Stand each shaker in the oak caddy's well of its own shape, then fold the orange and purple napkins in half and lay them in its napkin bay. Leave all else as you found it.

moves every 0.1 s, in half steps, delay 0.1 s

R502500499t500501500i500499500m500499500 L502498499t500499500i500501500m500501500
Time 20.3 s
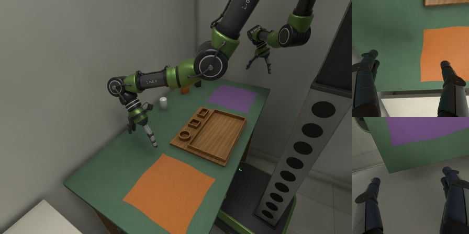C537 R633636552500600500424500565126t500425646i512574647m488574647e633563480 L456636398500600500576500435126t500575645i512426647m488426647e524555397

R487498511502494499500t500509500i500491500m500491500 L499494503503500503500t500491500i500509500m500509500
R464494529506484498500t500512500i500488500m500488500 L494484507505500507500t500488500i500512500m500512500
R428488552509468496500t500511500i500489500m500489500 L485474512509500512500t500489500i500511500m500511500
R395484571513456495500t500510499i500490499m500490499 L476462520515500516500t500489500i500511500m500511500
R368480580517446493500t500511500i500489500m500489500 L465448527520500522500t500489500i500511500m500511500
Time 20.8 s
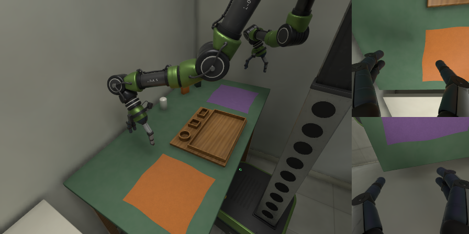C537 R625634559502600504417499555104t500439646i512560647m488560647e631562484 L454633400496600504576506435104t500561646i512440647m488440647e526556396

R350476576517444493500t500511500i500489500m500489500 L457438534524500529500t500489500i500511500m500511500
R337472566519442495500t500512500i500488500m500488500 L454430537528500532500t500489500i500510500m500510500
R330470554518444497500t500501500i500500499m500500499 L451424541530500533500t500496500i500503500m500503500
R327468540519444499500t500508500i500494500m500494500 L453426540530500531500t500487500i500510500m500510500
R325466526517446500500t500504500i500496500m500496500 L458434536527502530500t500498500i500502500m500502500
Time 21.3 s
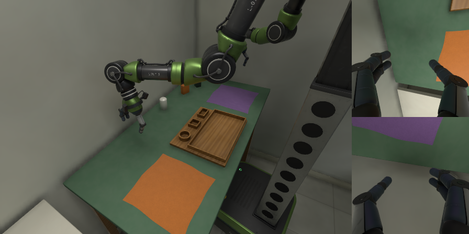C537 R595630572502599516402499521081t500450646i512549646m488549646e622560494 L444620408476595521572531438078t500548646i512452647m488452647e530557395

R325464513517448500500 L464444529521502526500t500488499i500510500m500510500
R324462500517450500500t500504500i500496500m500496500 L473456524517500521500t500504500i500499500m500499500
R324462490515450500500t500514498i500489499m500489499 L482468515512500515500
R326460478515450500500t500505500i500496500m500496500 Lt500506500
R330460468514452503500t500497500i500502500m500502500 L497490503
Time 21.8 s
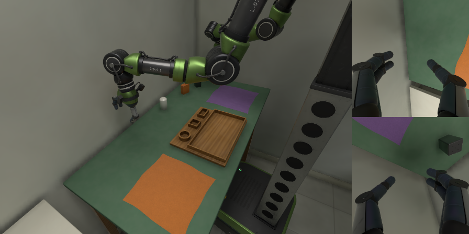C537 R561623573496596526401499487058t500463645i512538646m488538646e609556497 L438612413464588531567547442074t500546646i512455647m488455647e532558394

R338460459514454503500
R361466458512462504500
R393472463510470503500 L502498499i500499500m500499500
R431480473505480502500
hold
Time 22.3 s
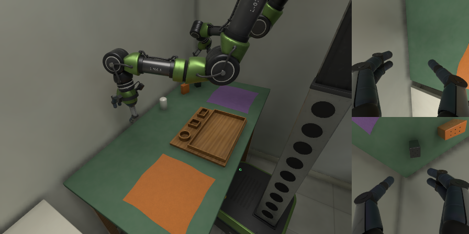C537 R535617566488594532407500464070t500456646i512543647m488543647e598553496 L438612413464588531566548442075t500547646i512454647m488454647e532558394

R487494494
hold
hold
hold
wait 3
R504498500 L504496500
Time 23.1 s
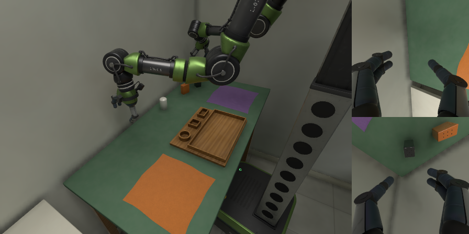C537 R533616565487594531408500462070t500456646i512543647m488543647e598553496 L438612413464588531566548442075t500547646i512454647m488454647e532558394

hold
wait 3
R504502499 L502502499
R504514499e498514501 L502514499e498514501
R504530499e498532501 L502530499e498532501
R502550499e496548501 L504548499e498548501
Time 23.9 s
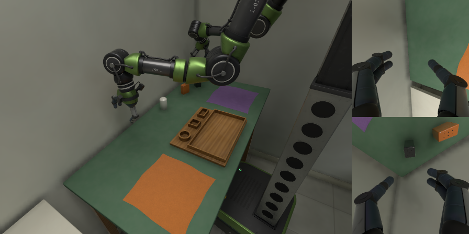C537 R533617565487594531408500462070t500456646i512543647m488543647e598553496 L438613413464588531566548442075t500547646i512454647m488454647e533558394

R503564501e494554502 L502564499e498556501
R503568501e495556504 L502568499e498558501
R503564501e496556501 L502564499e498558501
R502560499e496556501 L502558499e498558501
R502558499e496556501 L504556500e498558501
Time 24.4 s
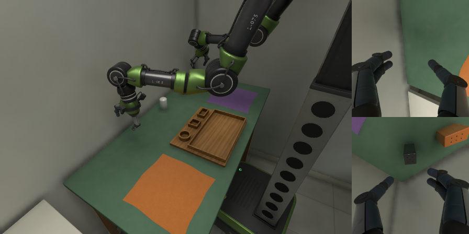C537 R533630565487594531408500462070t500456646i512543647m488543647e598565496 L438626413464588531566548442075t500547646i512454647m488454647e533571394

R502558499e496556501 L504556500e498558501
R502556499e496558501 L504556500e498558501
R502556499e498558501 L502556499e498558501
R503550501e498558501 L502552499e498558501
R504540500e500556500 L502540499e496554501
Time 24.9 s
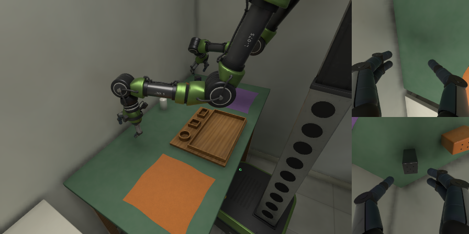C537 R533641565487594531408500462070t500456646i512543647m488543647e598577496 L438637413464588531566548442075t500547646i512454647m488454647e533582394

R504524500
hold
hold
hold
R502502499t500501500i500499500m500499500
R498512505t500505500i500495500m500495500
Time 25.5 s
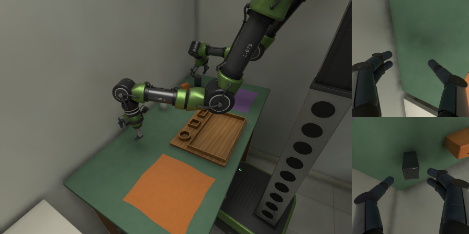C537 R533644565487594532408500462070t500456646i512543647m488543647e598581496 L438640413464588531566548442075t500547646i512454647m488454647e533587394

R495524509500502500500
R494542511t500505500i500495500m500495500
R495554509t500505500i500495500m500495500
R498554505t500505500i500495500m500495500
R501544502t500505500i500495500m500495500
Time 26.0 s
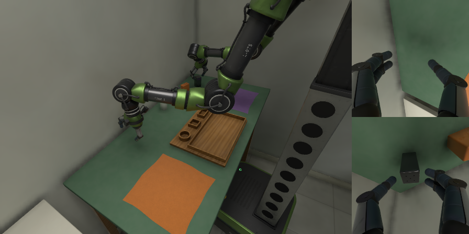C537 R532651567487594532407500463057t500463646i512537647m488537647e595579498 L438640413464588531566548442075t500547646i512454647m488454647e533587394

R503528501t500505500i500495500m500495500
Rt500505500i500495500m500495500
Rt500505500i500495500m500495500
Rt500505500i500495500m500495500
Rt500505500i500495500m500495500
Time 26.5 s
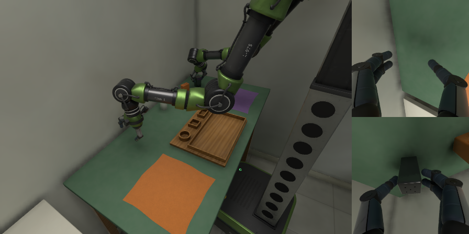C537 R532656567487594532407500463043t500470646i512530647m488530647e594579499 L438640413464588531566548442075t500547646i512454647m488454647e533587394

Rt500505500i500495500m500495500
Rt500500499i500495500m500495500
Rt500503499i500499499m500499499
Rt500507498i500496499m500496499
Rt500512497i500495498m500495498
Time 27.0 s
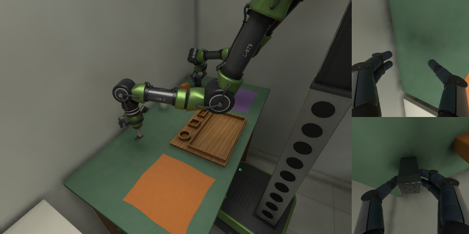C537 R532656567487594532407500463038t500472645i512526647m488526647e594579499 L438640413464588531566548442075t500547646i512454647m488454647e533587394

Ri500493498m500493498
hold
R502496499i500492498m500492498
R503488497
R502478493500498500500
R499462477500488500500
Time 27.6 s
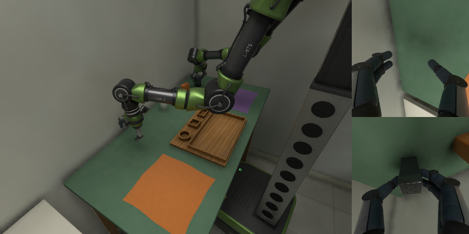C537 R532655567487594532407500462036t500474645i512526646m488526646e594579499 L438640413464588531566548442075t500547646i512454647m488454647e533587394

R498448456500476500500
R496440429500462500500
R493438406500452500500
R490442388500442500500
R488450376500434500500
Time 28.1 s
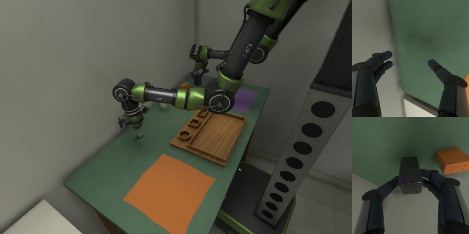C537 R530644554480594528419500442036t500474645i512526646m488526646e604585489 L438640413464588531566548442075t500547646i512454647m488454647e533587394

R487460368500428500500
R487472363500426500500
R486482360500424500500
R486490360500424500500
R486494360500424500500
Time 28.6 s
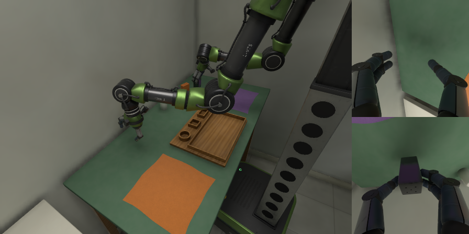C537 R527639527470594516455501411036t500474645i512526646m488526646e619590479 L438640413464588531566548442075t500547646i512454647m488454647e533587394

R486498360501424502500
R486498360499424503500
R485500358498424501500
R483500358498424501500
R484500360500424500500
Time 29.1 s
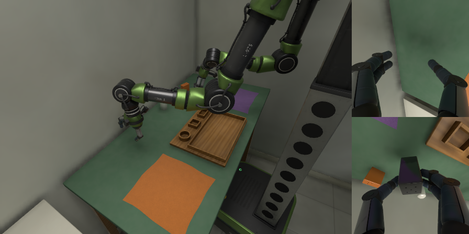C537 R523639500466594499504501400036t500474645i512526646m488526646e629591475 L438640413464588531566548442075t500547646i512454647m488454647e532587394

R484500360498426501500
R484500360498426501500
R483502365498428501500
R483504369498428501500
R485508375498432501500
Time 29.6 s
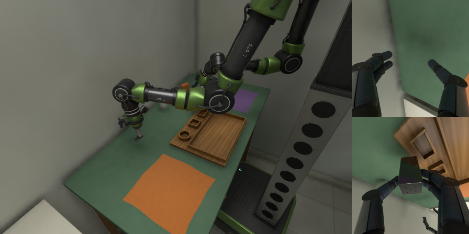C537 R520640476470594485546501411036t500474645i512526646m488526646e631591474 L438640413464588531566548442075t500547646i512454647m488454647e532587394

R485510379498434501500
R486512387498440501500
R487512396498444501500
R489510416498454501500
R493508438500466500500
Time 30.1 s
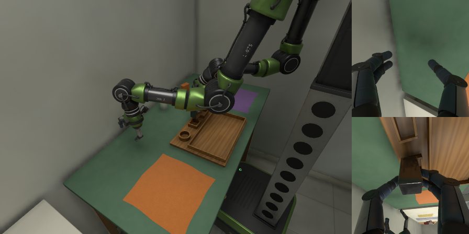C537 R517642454479594474578500437036t500474645i512526646m488526646e628591473 L438640413464588531566548442075t500547646i512454647m488454647e532587394

R498504462500480500500
hold
hold
hold
hold
hold
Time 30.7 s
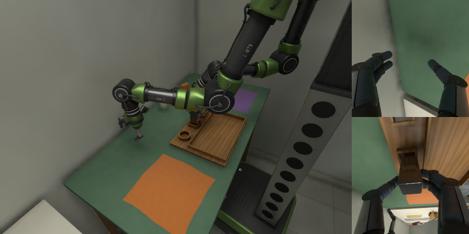C537 R516643447482594472585500447036t500474645i512526646m488526646e626591472 L438640413464588531566548442075t500547646i512454647m488454647e533587394

R501502502498498501500
R500506504
R498510507497498499500
R498512507497498499500
R500514504
R501514502
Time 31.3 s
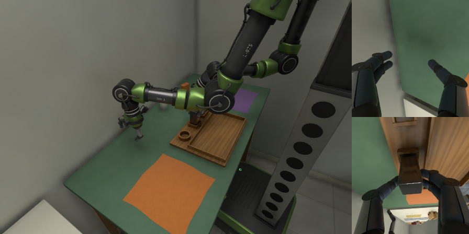C537 R516645448483594470585499448036t500474645i512526646m488526646e625591472 L438640413464588531566548442075t500547646i512454647m488454647e533587394

R503514501
R502514499
R502514499
R502516499
R502514499
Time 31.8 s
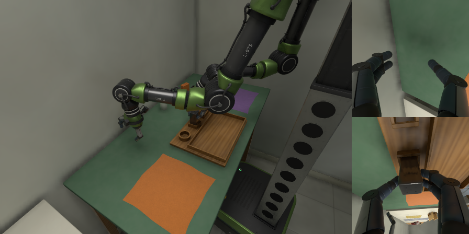C537 R515648448483594470585499448035t500474645i512526646m488526646e625591472 L438640413464588531566548442075t500547646i512454647m488454647e533587394

R503514501
R503514501
R503514501
R502514499
R504512499
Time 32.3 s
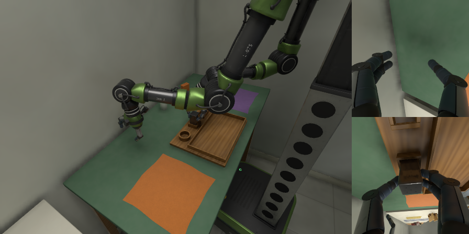C537 R515651448483594470585499448035t500474645i512526646m488526646e624591472 L438640413464588531566548442075t500547646i512454647m488454647e532587394

hold
R504504499
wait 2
Rt500506499i500495499m500495499
R504502499t500501500i500499500m500499500
R504500499t500499500i500501500m500501500
R504496499t500498500i500502500m500502500
R502488499t500497500i500504500m500504500
R503474501t500494500i500505500m500505500
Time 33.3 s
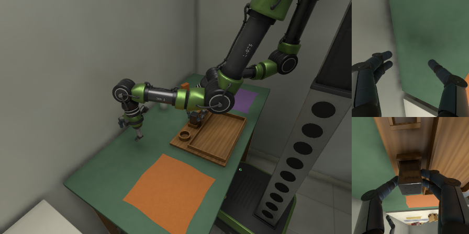C537 R515651448483594470585499448040t500471645i512529646m488528646e624591472 L438640413464588531566548442075t500547646i512454647m488454647e532587394

R502452506t500490500i500509500m500509500
R501434514502502499500
R500436543504504499500m500506500
R496450577507508495500i500503500
R490474618510512494500
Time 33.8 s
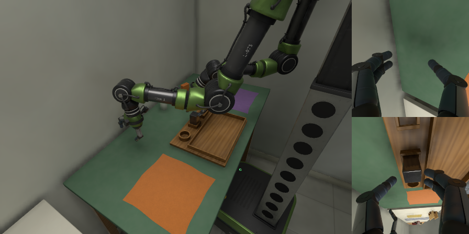C537 R515641453483594472584499446059t500462645i512537646m488537646e625591473 L438640412464588531566548442075t500547646i512454647m488454647e533587394

R488492649514514492500
R487506669515516490500
R488510677515516490500
R487512679515518490500
R487514679517518489500
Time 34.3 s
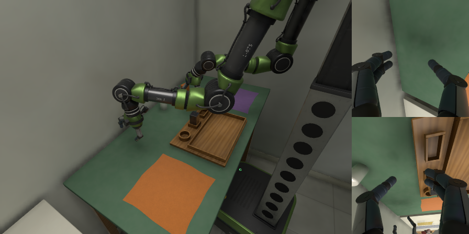C537 R512642483487597481579498438059t500461645i512538646m488538646e619590475 L438640413464588531566548442075t500547646i512454647m488454647e532587394

R486514682517518489500
R487514681516518487500
R487514681516518487500
R487514679515518488500
R487514675515518488500
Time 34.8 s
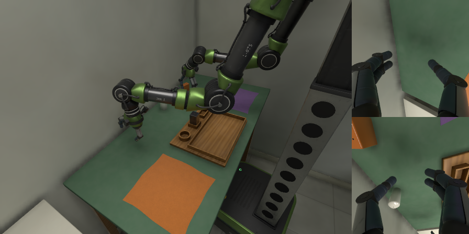C537 R509645518494599492571499429059t500461645i512538646m488538646e607587483 L438640413464588531566548442075t500547646i512454647m488454647e533587394

R488512666515516488500
R491508637511514489500
R493504602510510492500
R498502561
hold
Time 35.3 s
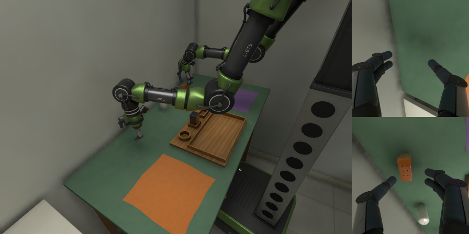C537 R507647543500600499564499423059t500461645i512538646m488538646e596581493 L438640413464588531566548442075t500547646i512454647m488454647e533587394

hold
R501498504
hold
hold
R504508499t500504500i500496500m500496500
R506518498t500505500i500495500m500495500
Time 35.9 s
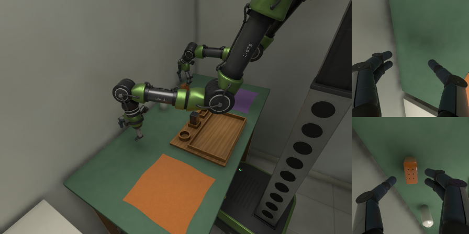C537 R506647545500600500564500423059t500461645i512538646m488538646e595581493 L438640413464588531566548442075t500547646i512454647m488454647e533587394

R506536498501502502500
R506550498t500505500i500495500m500495500
R503550497t500505500i500495500m500495500
R503542497t500505500i500495500m500495500
R504526499t500505500i500495500m500495500
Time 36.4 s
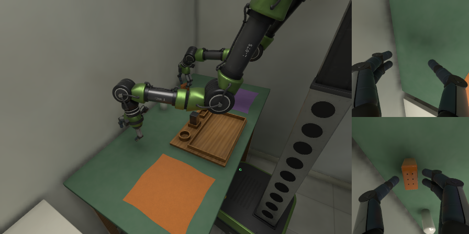C537 R507654544500600500563500423045t500469645i512531646m488531646e594580493 L438640413464588531566548442075t500547646i512454647m488454647e533587394

Rt500505500i500495500m500495500
Rt500505500i500495500m500495500
Rt500504500i500495500m500495500
Rt500504500i500495500m500495500
Rt500504500i500495500m500495500
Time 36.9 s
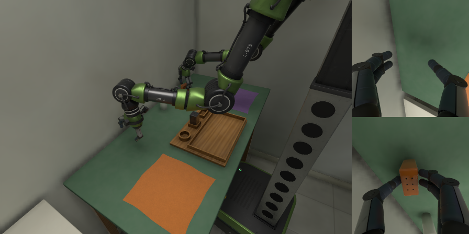C537 R507657544500600500563500423031t500476645i512524646m488524646e594580494 L438640413464588531566548442075t500547646i512454647m488454647e533587394

Rt500504500i500495500m500495500
Rt500501500i500500501m500500501
Rt500504499i500498499m500498499
Rt500508497i500495498m500495498
Rt500510496i500493497m500493497
Rt500509497i500493498m500493498
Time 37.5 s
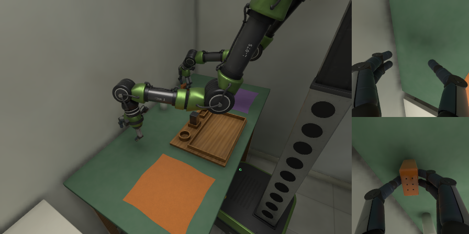C537 R507657544500600500563500423027t500478645i512521647m488521647e594580494 L438640413464588531566548442075t500547646i512454647m488454647e533587394

Ri500492498m500492498
R502488499
R504476494
R509454479500498500500
R516436459500494500500
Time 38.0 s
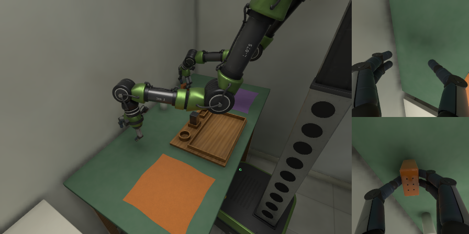C537 R507655544500600500563500423026t500478645i512521646m488521646e595581493 L438640413464588531566548442075t500547646i512454647m488454647e533587394

R525422428500490500500
R535420398500486500500
R544434371498484501500
R548454354498482501500
R553474346499480498500
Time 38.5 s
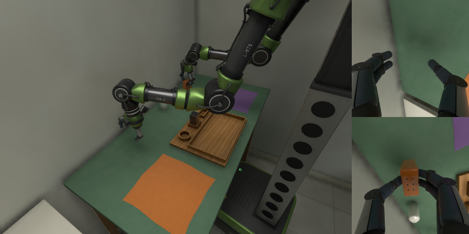C537 R512642528499600500569501427026t500478645i512521646m488521646e608587483 L438640413464588531566548442075t500547646i512454647m488454647e533587394

R554486341499480498500
R555494339499478498500
R555498339498480501500
R553502344498480501500
R550508354498482501500
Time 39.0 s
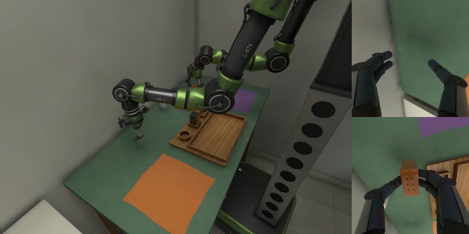C537 R522640497499600501578501437026t500478645i512521646m488521646e623591475 L438640413464588531566548442075t500547646i512454647m488454647e533587394

R545512368497482499500
R541516385497484499500
R532516412499488498500
R523512437500492500500
R513508463
